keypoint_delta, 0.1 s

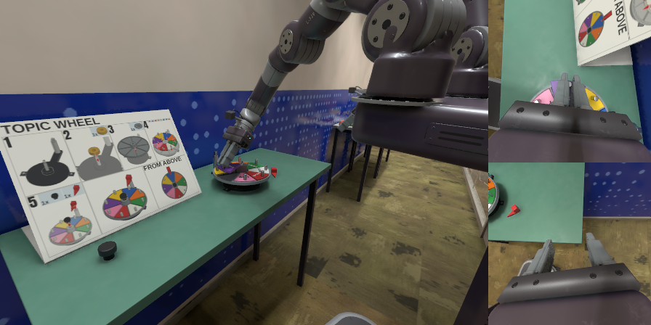R 439 175 1032, -55 78 28, 45 0 89, 62. L -61 253 739, -47 78 -40, -65 0 76, 9. Base. Camera 361, 1 32 95, 100 -3 0

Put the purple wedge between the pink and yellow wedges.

R500500500 L499510511512494473504494491 B500500500
